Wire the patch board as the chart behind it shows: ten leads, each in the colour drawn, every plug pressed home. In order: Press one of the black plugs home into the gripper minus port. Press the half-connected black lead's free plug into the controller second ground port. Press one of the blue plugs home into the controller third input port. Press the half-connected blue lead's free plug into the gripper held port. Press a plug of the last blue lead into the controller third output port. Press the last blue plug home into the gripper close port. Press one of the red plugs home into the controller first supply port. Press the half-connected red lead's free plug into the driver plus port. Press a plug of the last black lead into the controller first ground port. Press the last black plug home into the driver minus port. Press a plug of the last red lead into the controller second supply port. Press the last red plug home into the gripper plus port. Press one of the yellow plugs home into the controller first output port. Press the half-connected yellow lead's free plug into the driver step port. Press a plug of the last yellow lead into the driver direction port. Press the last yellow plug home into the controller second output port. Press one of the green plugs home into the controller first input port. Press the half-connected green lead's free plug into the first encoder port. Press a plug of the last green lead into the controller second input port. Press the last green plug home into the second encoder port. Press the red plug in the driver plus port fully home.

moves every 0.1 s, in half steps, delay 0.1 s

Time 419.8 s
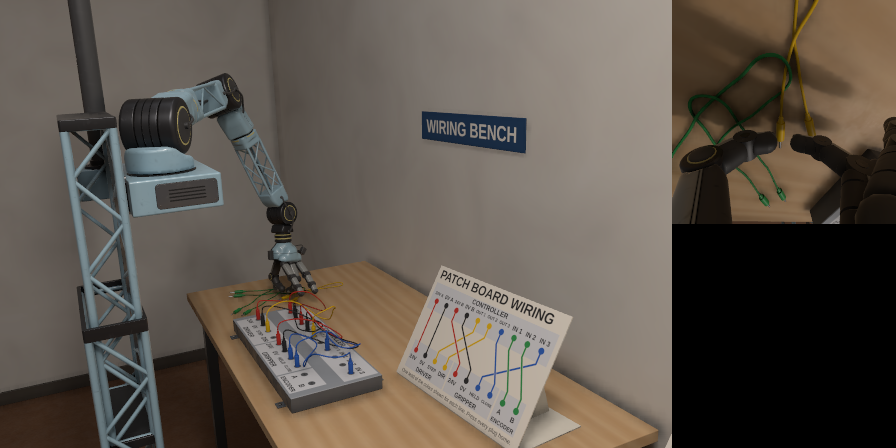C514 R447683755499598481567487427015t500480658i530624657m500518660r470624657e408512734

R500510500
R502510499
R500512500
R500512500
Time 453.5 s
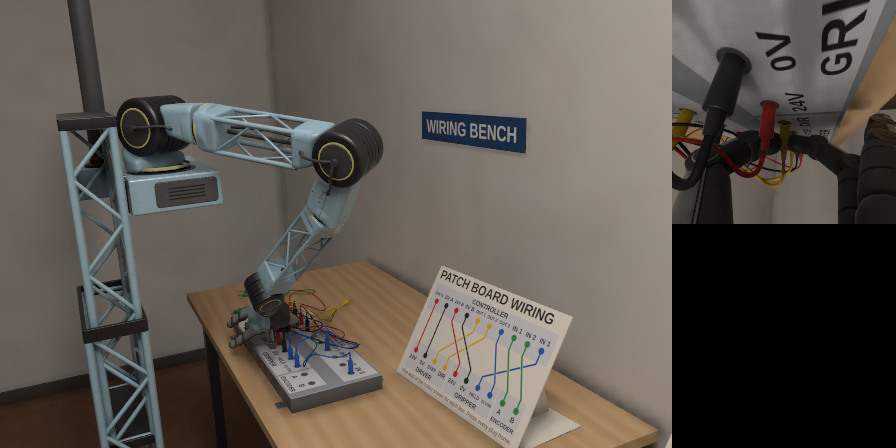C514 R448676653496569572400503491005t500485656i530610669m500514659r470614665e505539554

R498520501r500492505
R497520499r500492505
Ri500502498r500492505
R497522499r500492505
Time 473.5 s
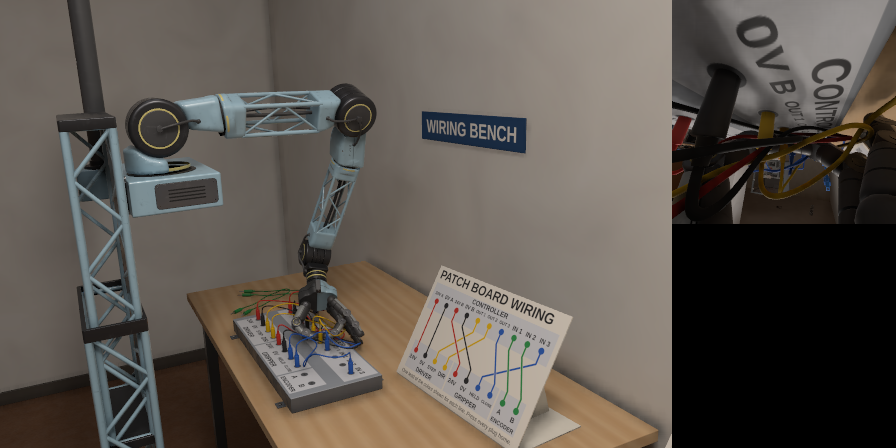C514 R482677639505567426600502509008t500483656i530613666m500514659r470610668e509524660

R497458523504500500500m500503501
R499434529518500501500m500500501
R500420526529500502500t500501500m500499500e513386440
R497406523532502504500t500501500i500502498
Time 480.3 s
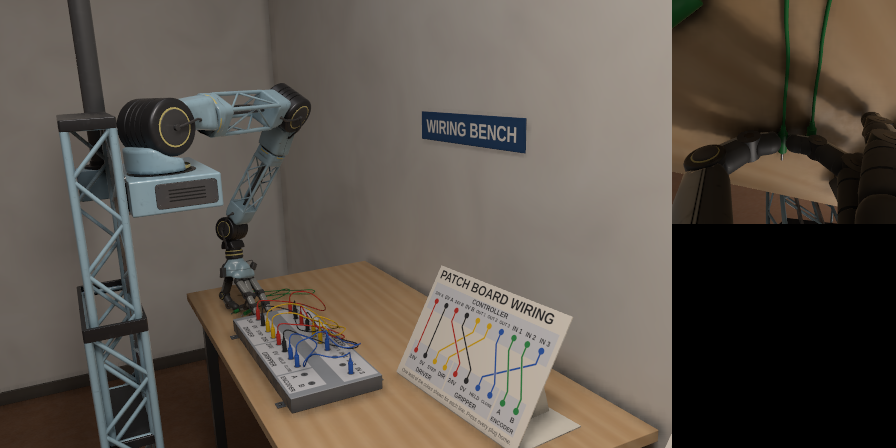C514 R410687730503598480581486443005t500484657i530607671m500512659r470605671e462522715

R500460500r500492504
R500456500
R500460500r500495502
R500476500
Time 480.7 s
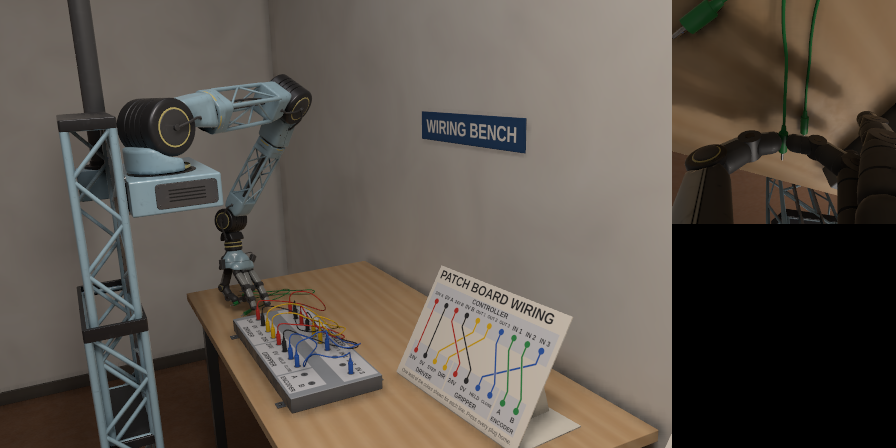C514 R410680730503598481581486443004t500485658i530602674m500513659r470598675e463517714

R500492500
hold
hold
hold
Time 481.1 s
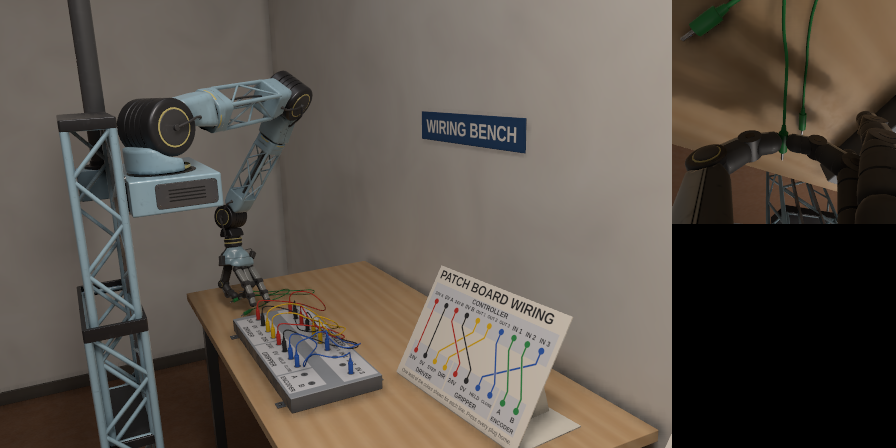C514 R410678730503598480581486443004t500485658i530602674m500513659r470596676e464514714

R507486501t500510494i500499500m500484490r500498501
R516470506501498502500t500509495m500486492
R528448514501494502500t500508495i500498500m500487492
R538434516500492500500t500507496i500497501m500488494
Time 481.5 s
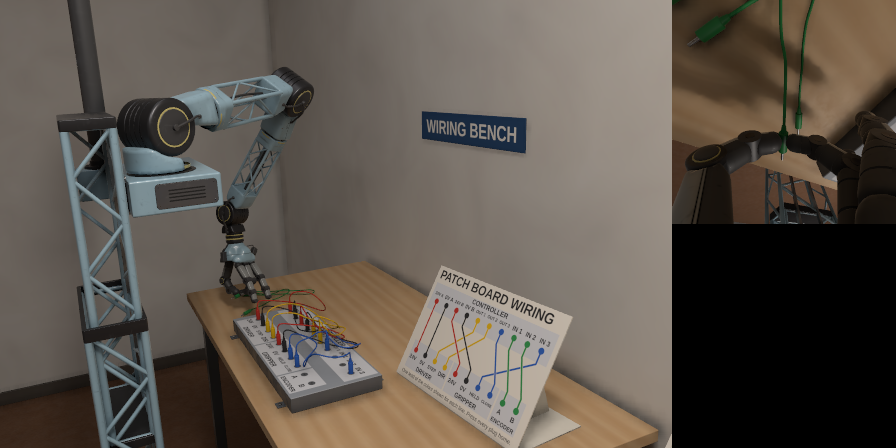C514 R412674731503598481582487444004t500485658i530600674m500513659r470595676e465512712

R544420522500492500500i500496502m500489494
R546414521500492500500t500506496i500496502
R549410522498490501500m500490494
R549410522498490501500
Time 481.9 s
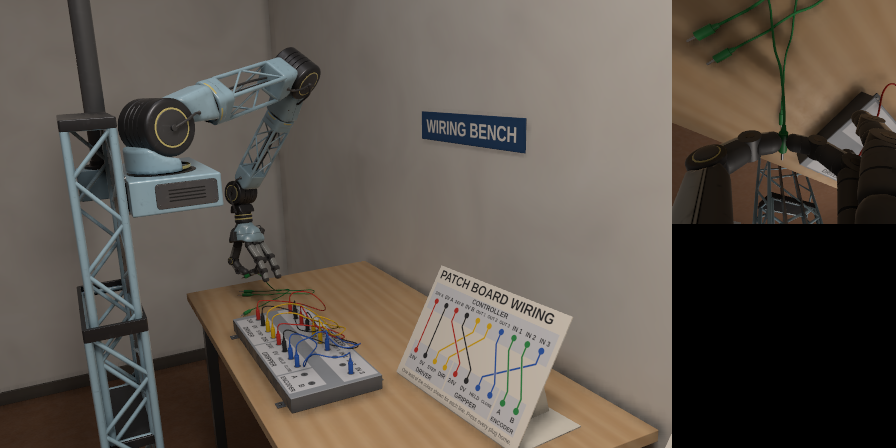C514 R422657735504598482585487449004t500484658i530596676m500513659r470594676e471498705

R547412523498490501500t500506497
R546412521500490500500i500499500
R546410521500490500500
R547408523500492500500
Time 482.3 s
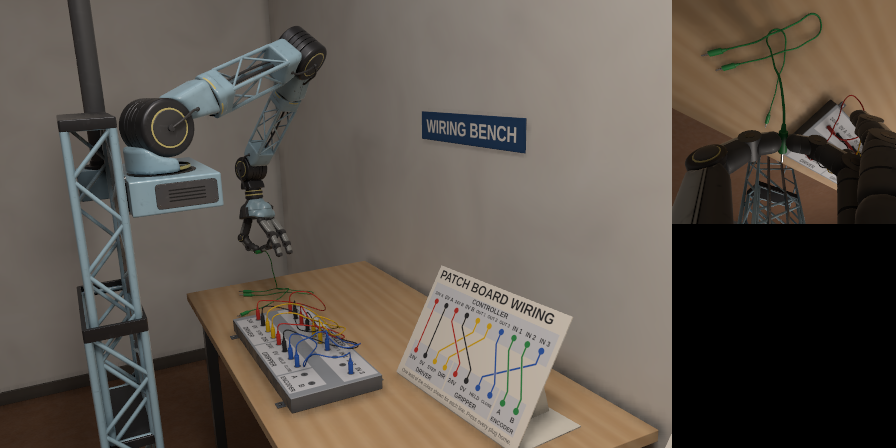C514 R432638739506598482589487456004t500484658i530594676m500512659r470594676e476485696

R547410523498492501500m500491495
R546410521498490501500
R546410521498490501500
R547408523500492500500
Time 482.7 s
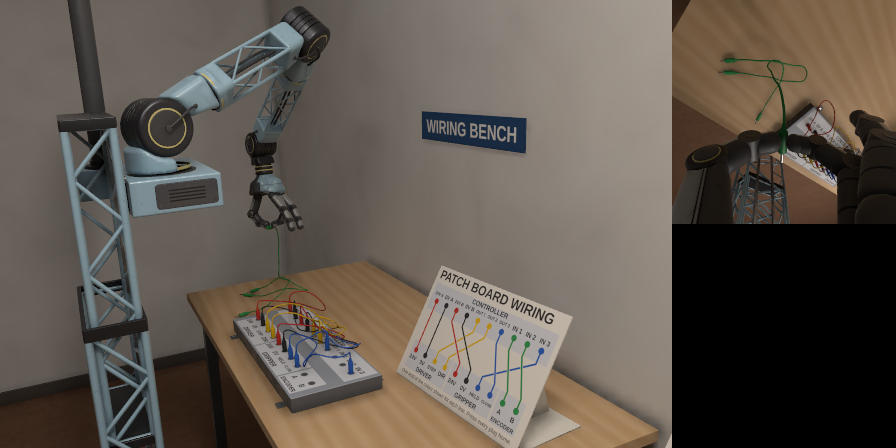C514 R442618744507598482591487462004t500484658i530594676m500512659r470594676e480473685

R547410523500492500500
R546410521498490501500
R546410521498492501500
R544408522499492498500
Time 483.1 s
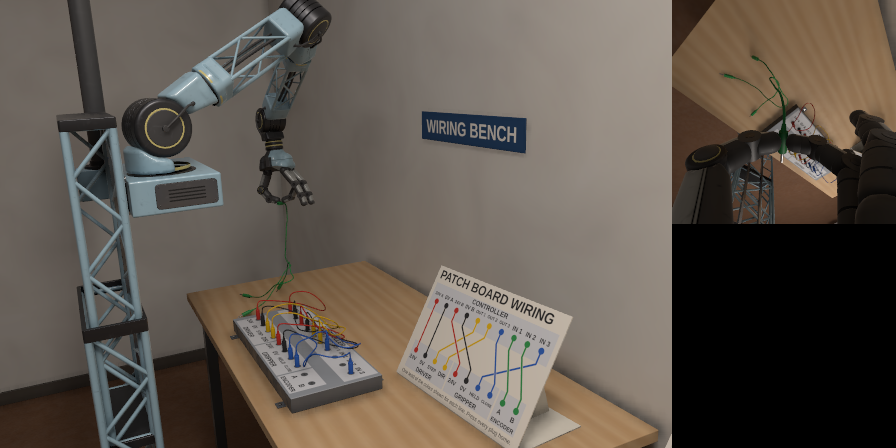C514 R452599748508598483594487468004t500484658i530594676m500512659r470594676e481463676

R544408520499490498500
R544408520500490500500
R544410520500492500500e492466471
R546408519500492500500e489468474
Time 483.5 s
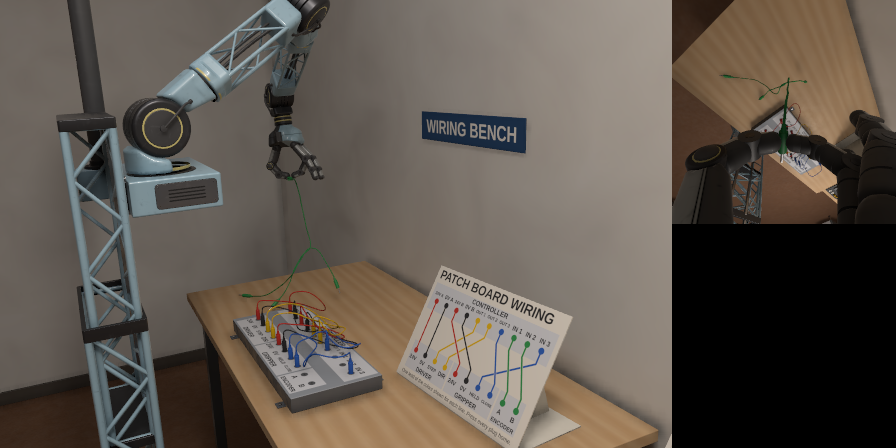C514 R461579752509598483596487474004t500484658i530594676m500512659r470594676e481456668

R544408520498492501500e492472477
R544408520498492501500
R546410519500492500500
R544408520500492500500
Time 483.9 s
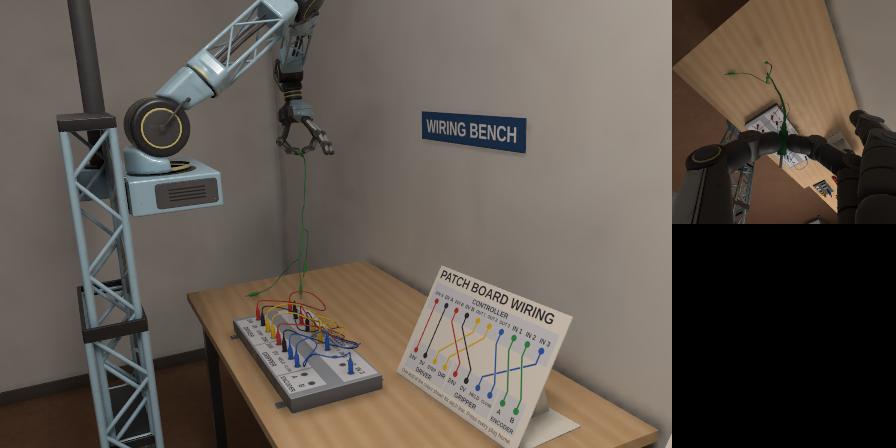C514 R470560756510598484597487480004t500484658i530594676m500512659r470594676e479449663

R542406521499492498500
R541410519499492498500
R538416518500492500500
R537424515500492500500
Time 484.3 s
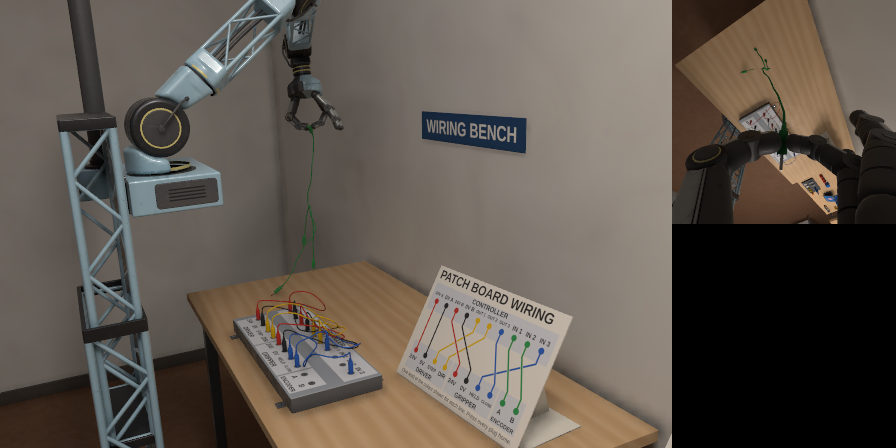C514 R479540761511598485598486486004t500484658i530594676m500512659r470594676e477446660

R529438511
R521452508499496498500
R514468507
R509480505
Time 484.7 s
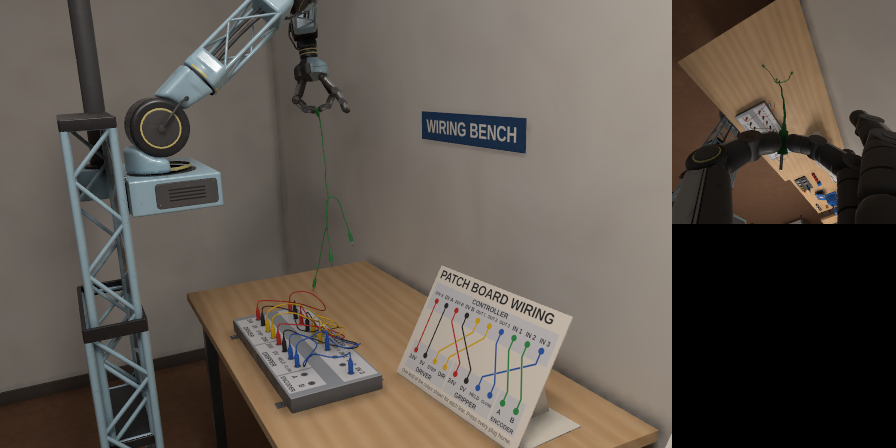C514 R485528763512598485599486490004t500484658i530594676m500512659r470594676e476444659

hold
R502498499
hold
hold
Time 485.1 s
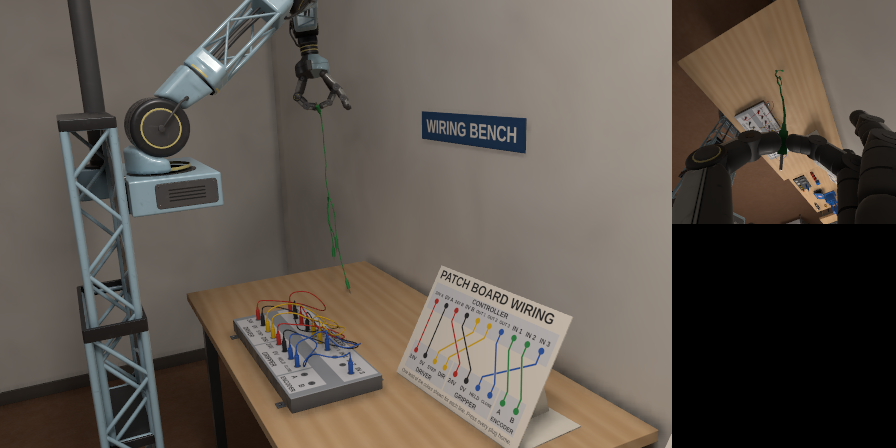C514 R485526763512598485599486490004t500484658i530594676m500512659r470594676e476444660

hold
hold
hold
hold
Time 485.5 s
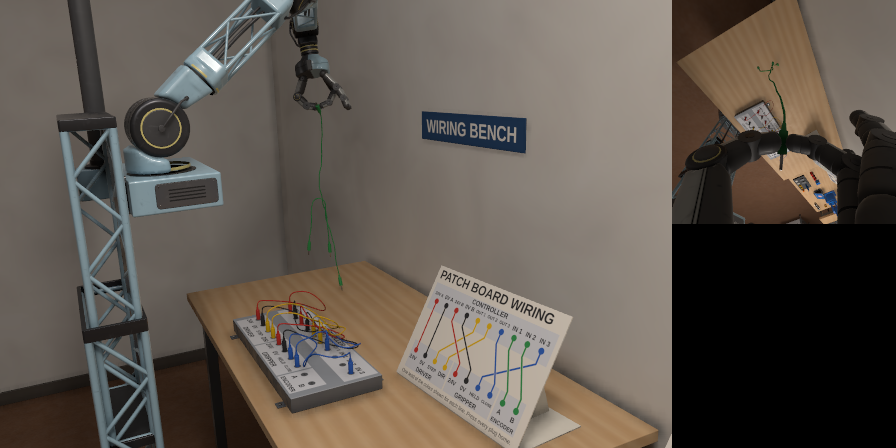C514 R486526763512598485599486490004t500484658i530594676m500512659r470594676e476444659

hold
hold
hold
hold
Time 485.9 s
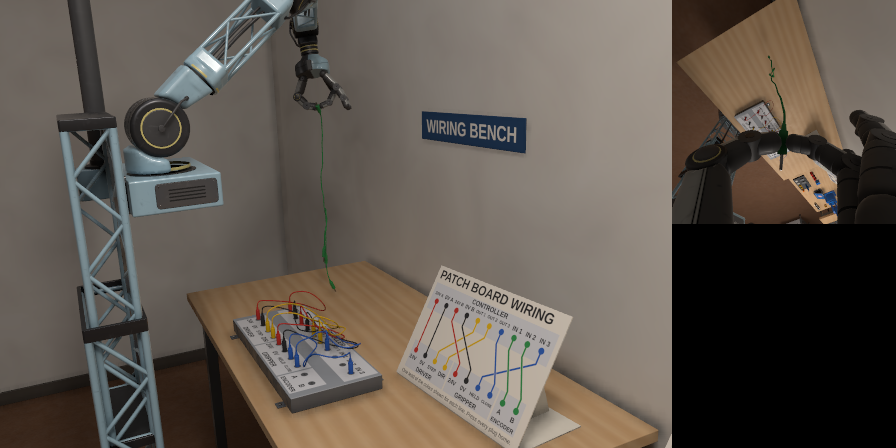C514 R486526763512598485599486490004t500484658i530594676m500512659r470594676e476444659

hold
hold
hold
hold
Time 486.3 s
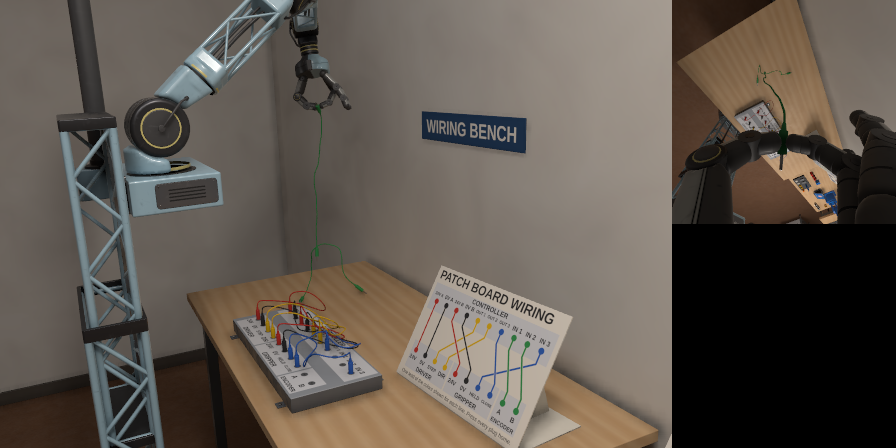C514 R486526763512598485599486490004t500484658i530594676m500512659r470594676e476444659

hold
hold
hold
hold
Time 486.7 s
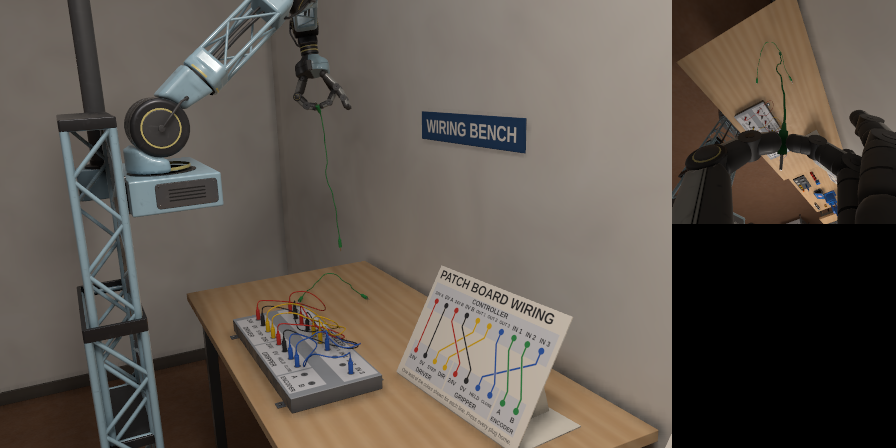C514 R486526763512598485599486490004t500484658i530594676m500512659r470594676e476444659

hold
hold
hold
hold
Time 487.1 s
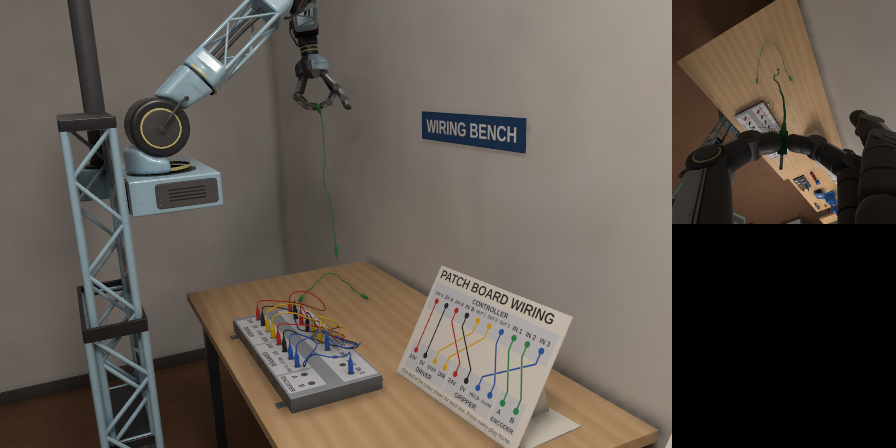C514 R486526763512598485599486490004t500484658i530594676m500512659r470594676e476444659

hold
hold
hold
hold
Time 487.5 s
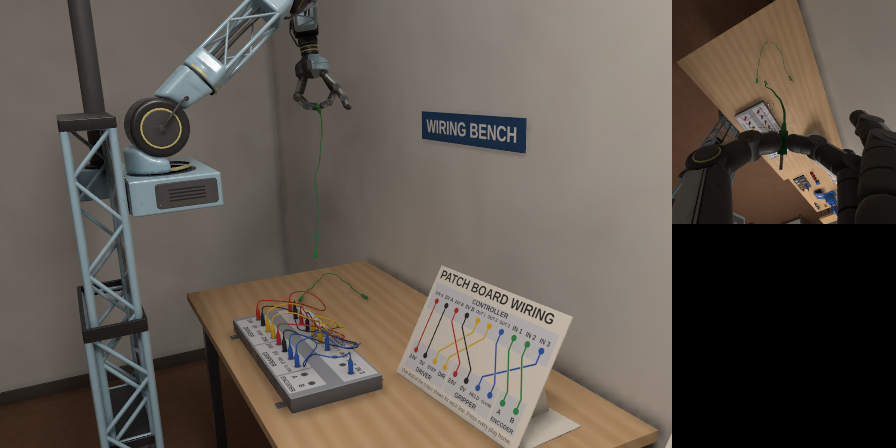C514 R486526763512598485599486490004t500484658i530594676m500512659r470594676e476444659

hold
hold
hold
hold
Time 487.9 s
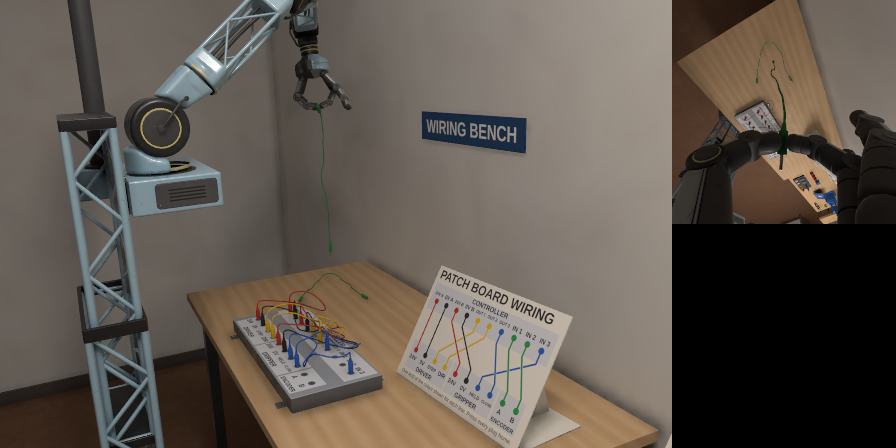C514 R486526763512598485599486490004t500484658i530594676m500512659r470594676e476444659

hold
hold
hold
hold
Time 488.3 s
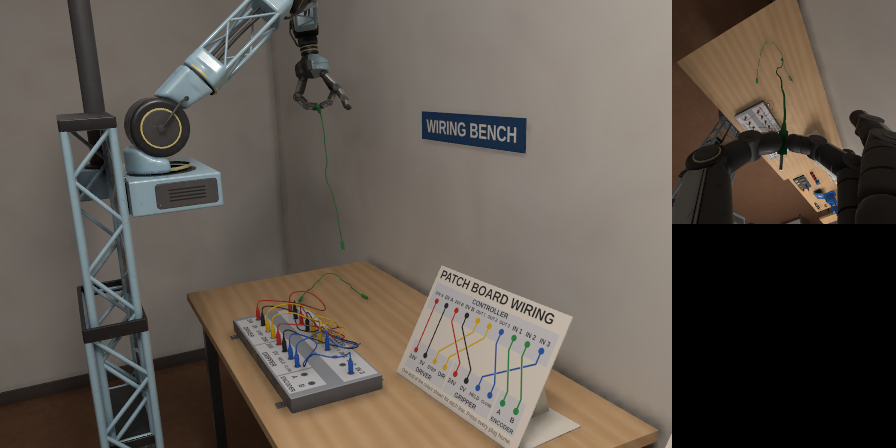C514 R486526763512598485599486490004t500484658i530594676m500512659r470594676e476444659

hold
hold
hold
hold
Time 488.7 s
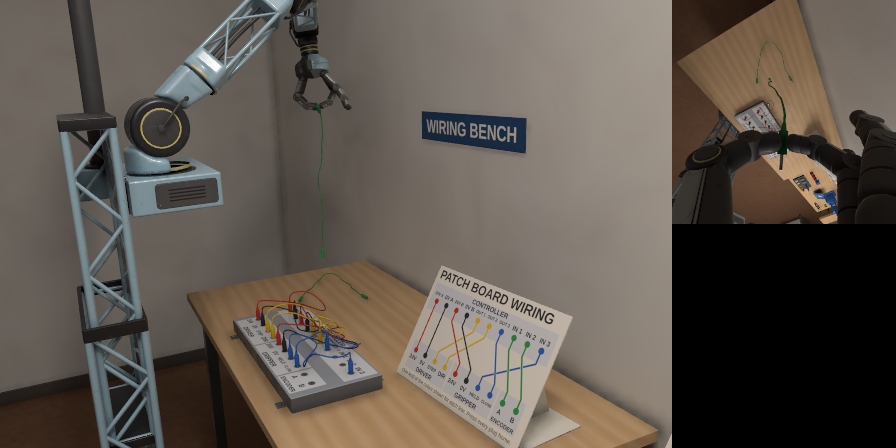C514 R486526763512598485599486490004t500484658i530594676m500512659r470594676e476444659

hold
hold
hold
hold
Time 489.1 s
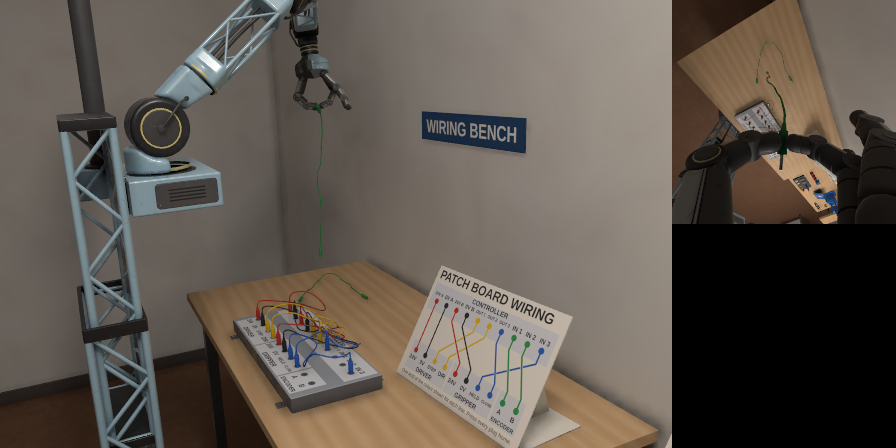C514 R486526763512598485599486490004t500484658i530594676m500512659r470594676e476444659

hold
hold
hold
hold
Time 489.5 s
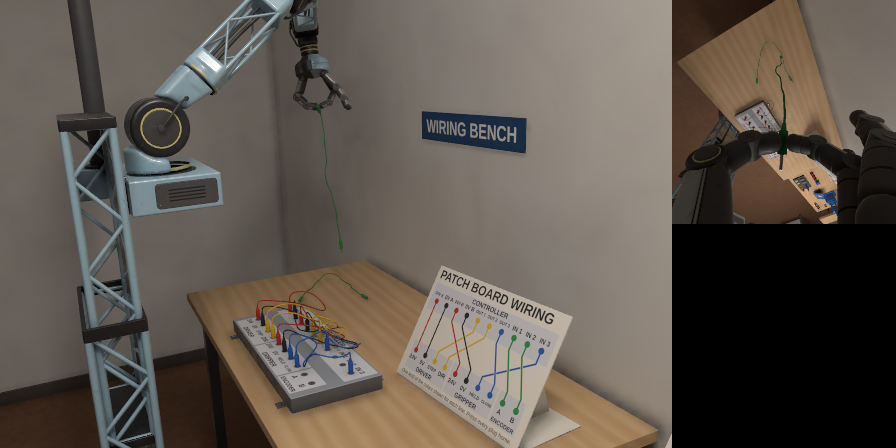C514 R486526763512598485599486490004t500484658i530594676m500512659r470594676e476444659

hold
hold
hold
hold
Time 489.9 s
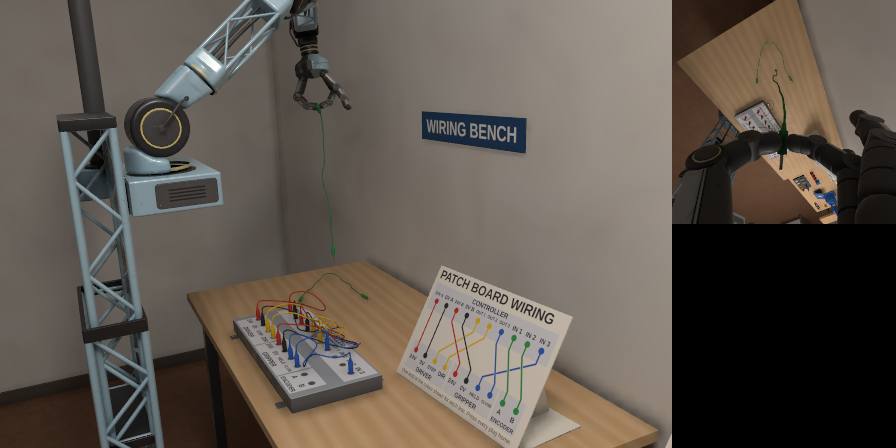C514 R486526763512598485599486490004t500484658i530594676m500512659r470594676e476444659

hold
hold
hold
hold
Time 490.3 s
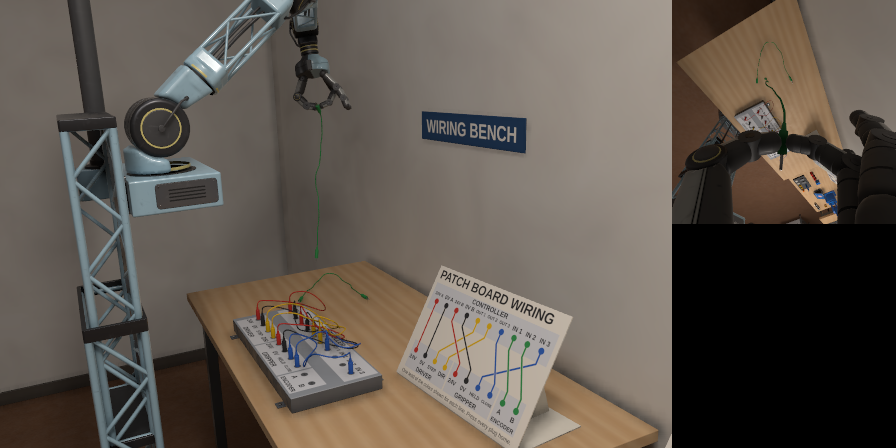C514 R486526763512598485599486490004t500484658i530594676m500512659r470594676e476444659

hold
hold
hold
hold
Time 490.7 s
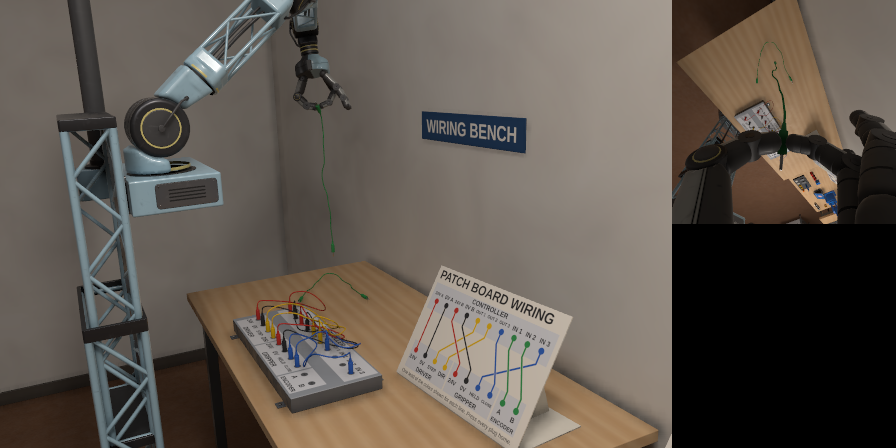C514 R486526763512598485599486490004t500484658i530594676m500512659r470594676e476444659

hold
hold
hold
hold
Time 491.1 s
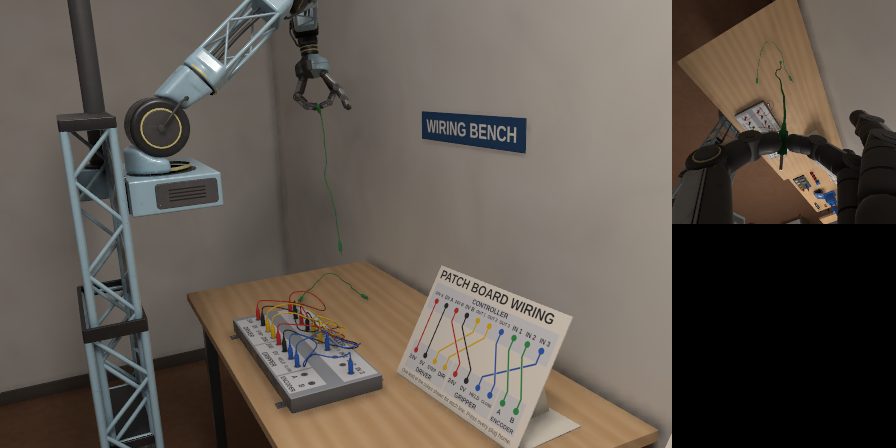C514 R486526763512598485599486490004t500484658i530594676m500512659r470594676e476444659

hold
hold
hold
hold
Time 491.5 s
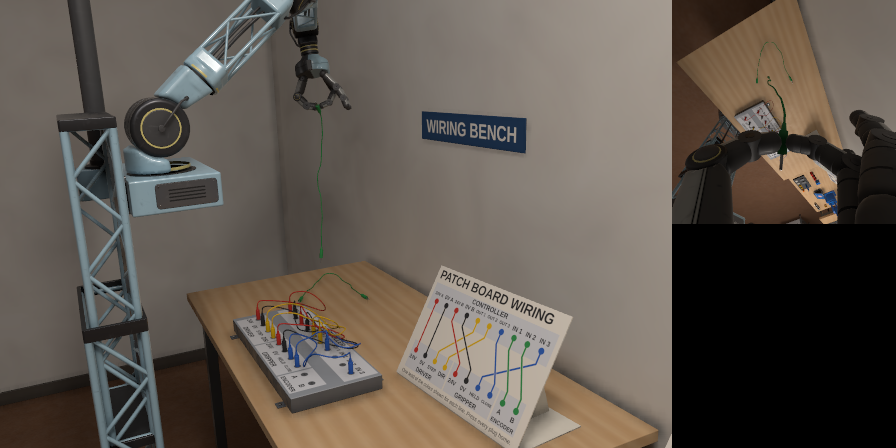C514 R486526763512598485599486490004t500484658i530594676m500512659r470594676e476444659

hold
hold
hold
hold
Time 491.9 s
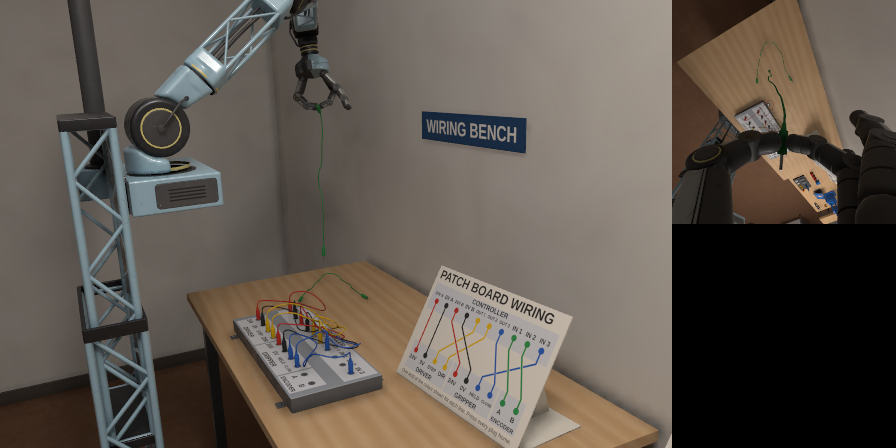C514 R486526763512598485599486490004t500484658i530594676m500512659r470594676e476444659

hold
hold
hold
hold
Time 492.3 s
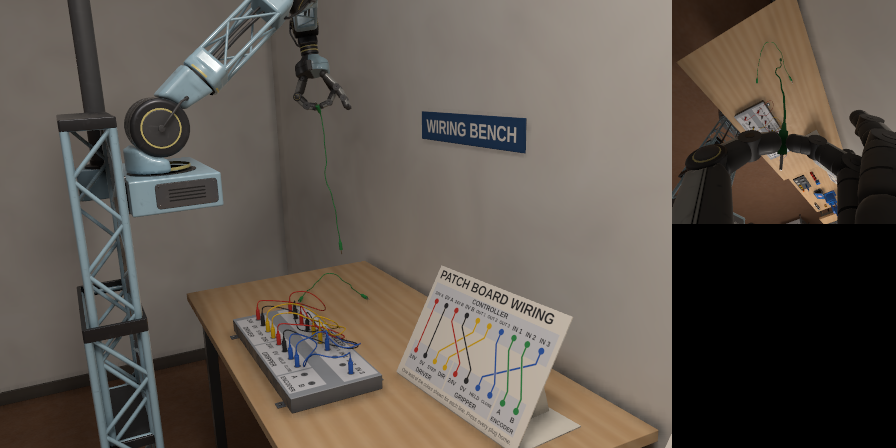C514 R486526763512598485599486490004t500484658i530594676m500512659r470594676e476444659

hold
hold
hold
hold
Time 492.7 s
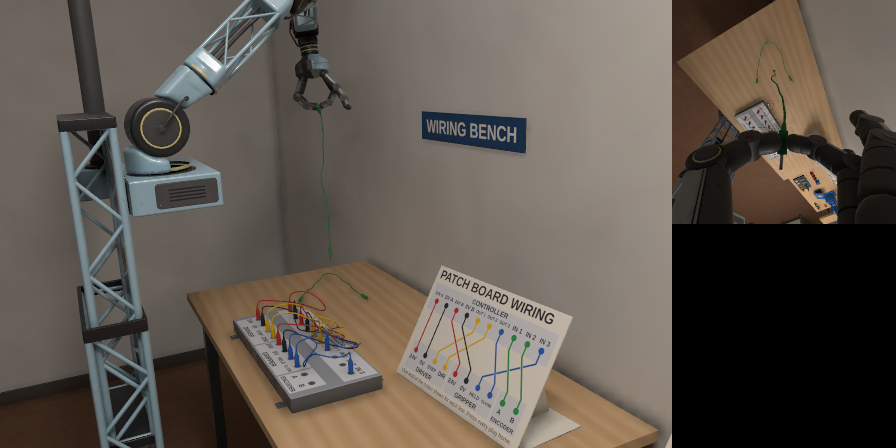C514 R486526763512598485599486490004t500484658i530594676m500512659r470594676e476444659

R508512488500492500500
R519526472500486500500
R531544452501478502500
R541558434501472502500
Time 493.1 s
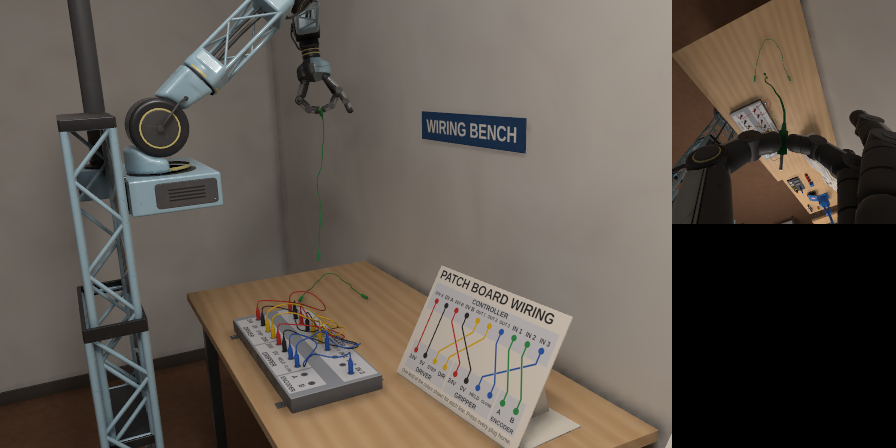C514 R488530760514598486599486497004t500484658i530594676m500512659r470594676e477444657

R549572422500468500500
R551580417500468500500
R551584417501474502500e534510427
R550584415501480502500
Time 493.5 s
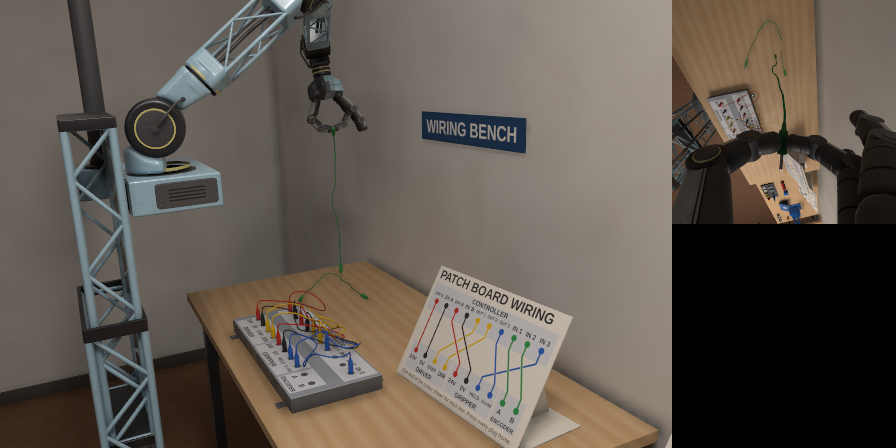C514 R498546743516598489597486520004t500484658i530594676m500512659r470594676e485445643

R548584416500486500500
R548584416502490499500
R548586416502492499500
R547586417500494500500
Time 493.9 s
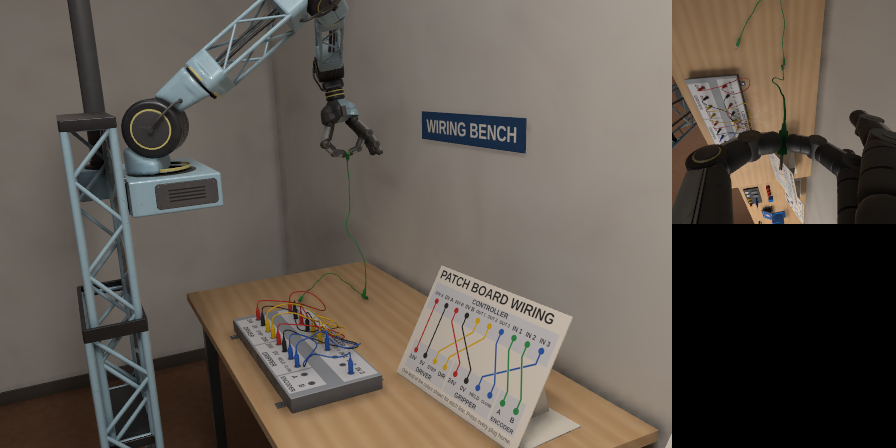C514 R509564726517598491595486529004t500484658i530594676m500512659r470594676e491448629

R545588417500496500500
R545590417500496500500
R545590417500494500500
R544592420500494500500
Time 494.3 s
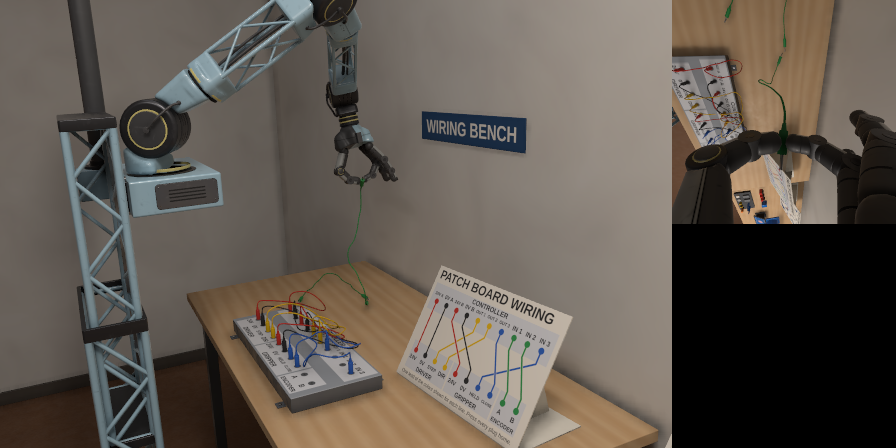C514 R518583708517598491593487533004t500484658i530594676m500512659r470594676e497455617

R543594423
R541596423500496500500
R540596426502492499500
R540598426501492497500
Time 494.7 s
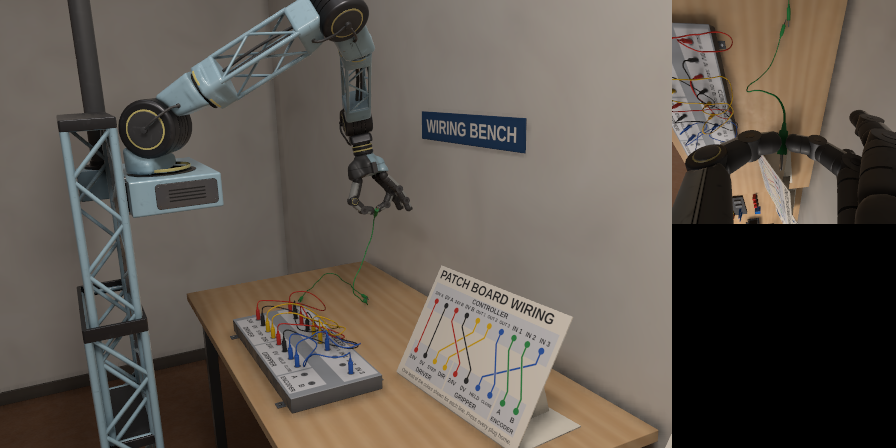C514 R527604692517598492592487537004t500484658i530594676m500512659r470594676e503464608

R539600429501492497500
R538602431500492500500e527564462
R538604431500490500500e527570462
R538606431499490498500e524570465
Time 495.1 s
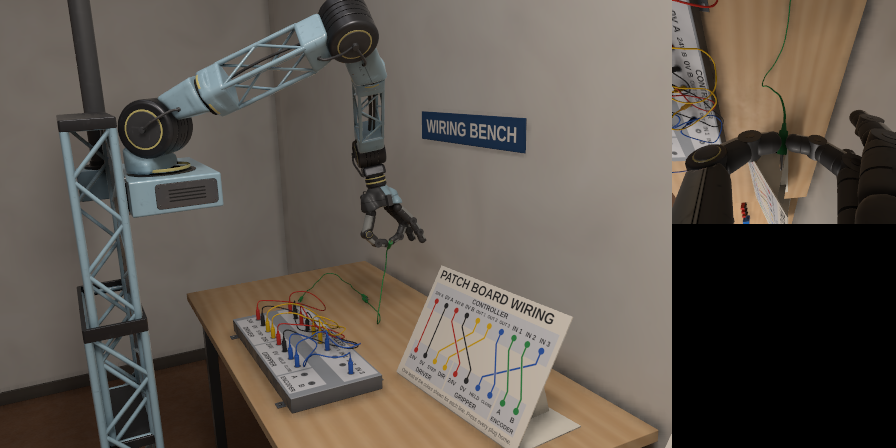C514 R535625677517598493590487543004t500484658i530594676m500512659r470594676e509476600

R534608437501492497500e522574471
R531610445501494497500t500505497m500490494e521578478
R529614451e520584480
R525616457e519588488
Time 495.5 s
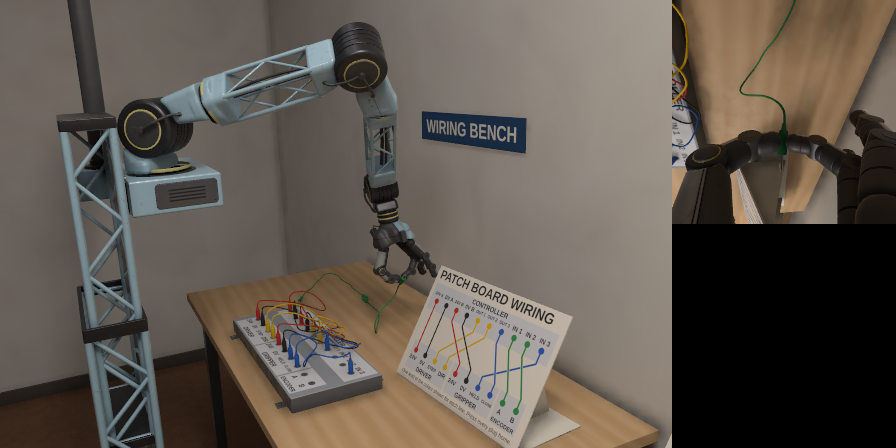C514 R542648664518598494587487547004t500484658i530594676m500512659r470594676e514492594

R520610465e515586495
R515598474e512582497
R509582481
R507564486
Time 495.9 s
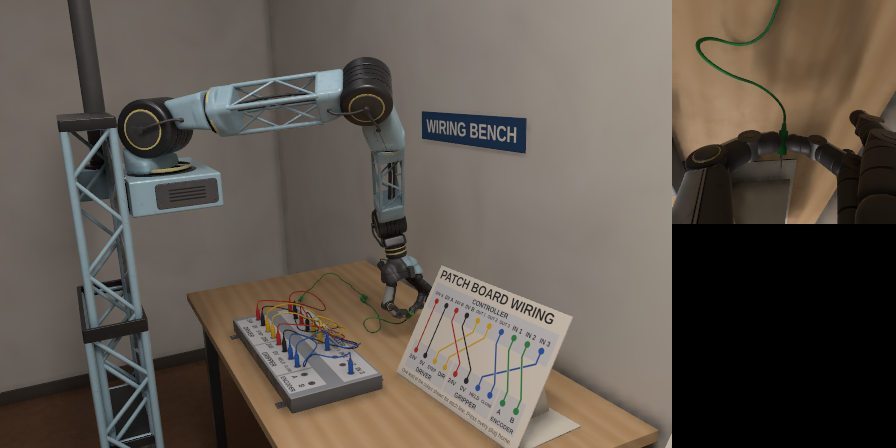C514 R546671656518598494587487547004t500484658i530594676m500512659r470594676e517511592

R505542491
R503526497
R502510499
hold
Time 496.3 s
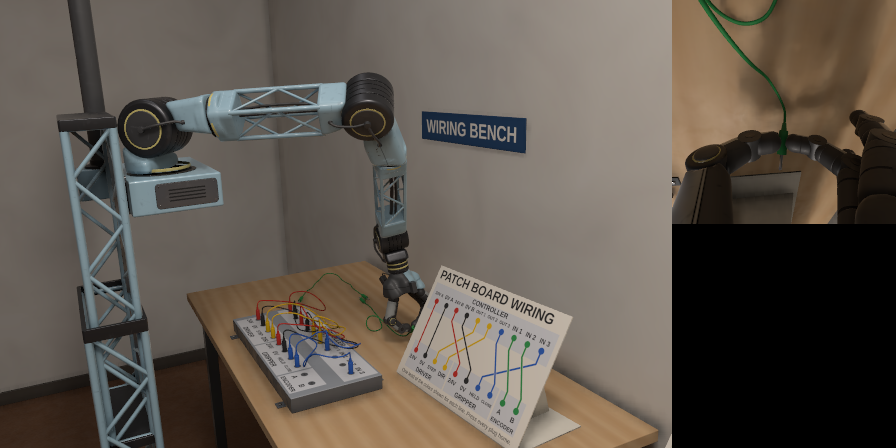C514 R547679655519598494587486547004t500484658i530594676m500512659r470594676e518519593

hold
R500500500
R500504500
R500508500
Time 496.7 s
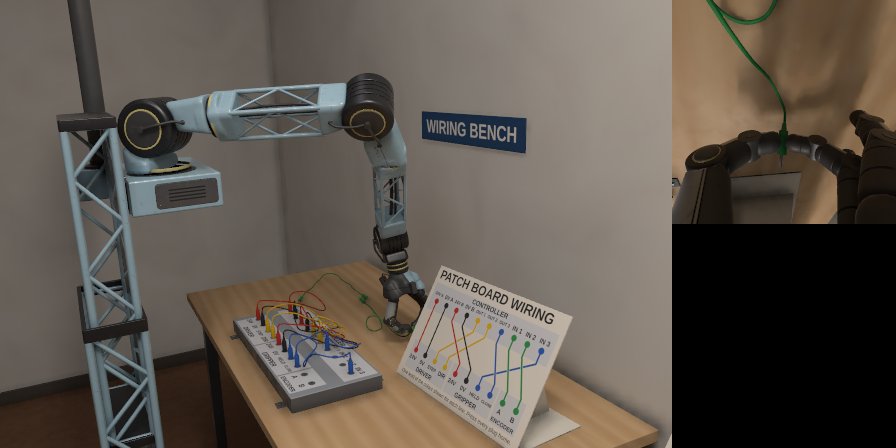C514 R547680655519598494587486547004t500484658i530594676m500512659r470594676e518519593

R500512500
R500512500
R500512500
R500510500
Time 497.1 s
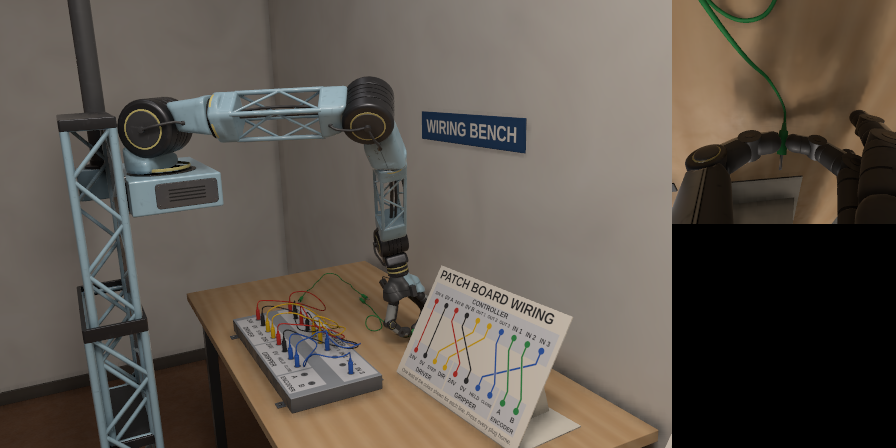C514 R547682655519598494587486547004t500484658i530594676m500512659r470594676e518521594

R500510500
R500512500
R500512500
R500512500e499514494
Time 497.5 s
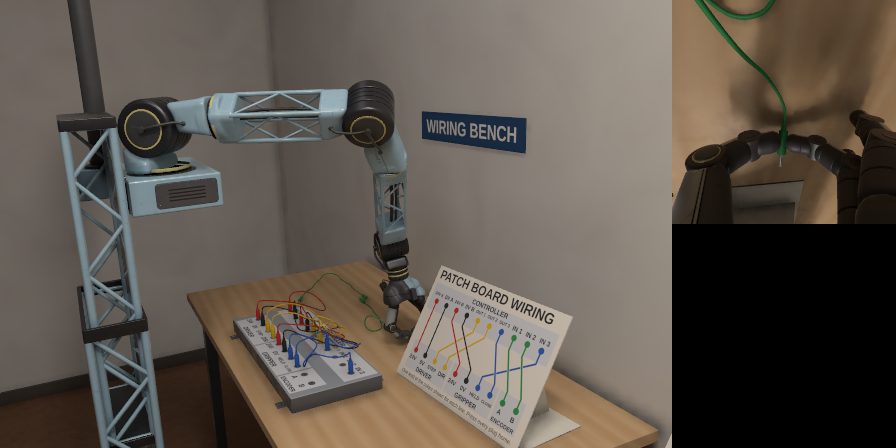C514 R547685655519598494587486547004t500484659i530594676m500512659r470594676e518523594

R498510501
R498512501
R500512500
R500512500
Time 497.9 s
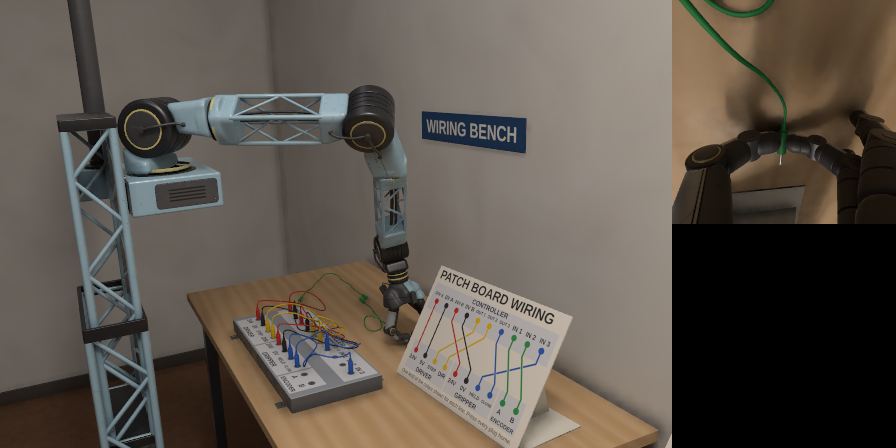C514 R547687655519598494587486547004t500484659i530594676m500512658r470594676e518526594

R500498500
hold
hold
Rt500506496m500492496
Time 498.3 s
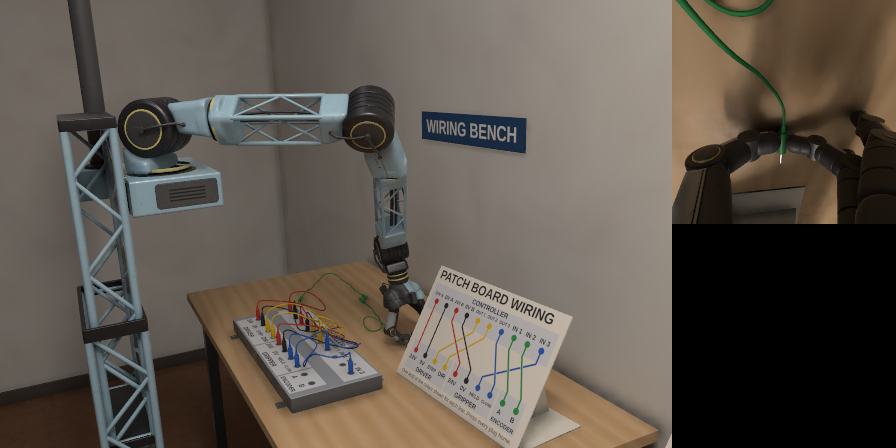C514 R547687655519598494587486547004t500484659i530595676m500512658r470594676e518526594

hold
R500500500
hold
R500498500
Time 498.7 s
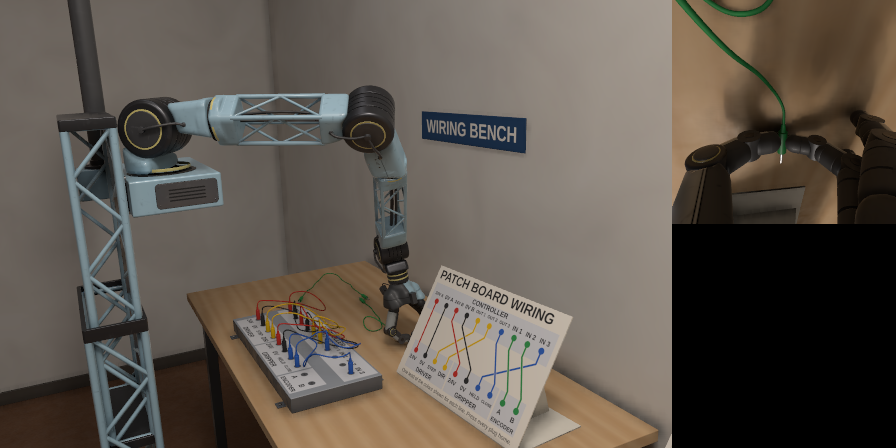C514 R547687655519598494587486547004t500484659i530595676m500512658r470594676e518526594

Rt500505497m500494497
R500498500t500502499m500498499
Rt500499500m500501500
hold
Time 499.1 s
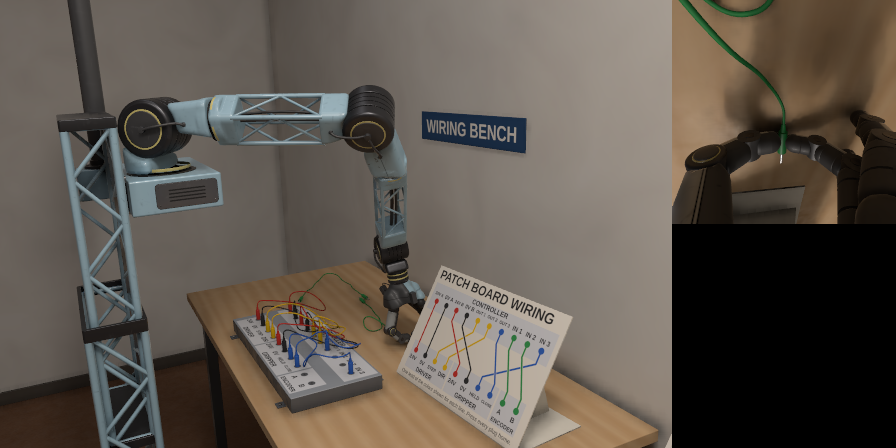C514 R547687655519598494587486547004t500484659i530595676m500512659r470594676e518525594

Rt500498500m500501500
Rt500496500i500509496m500504501r500509496
Rt500496500i500510495m500505501r500510495
Ri500516491r500517490
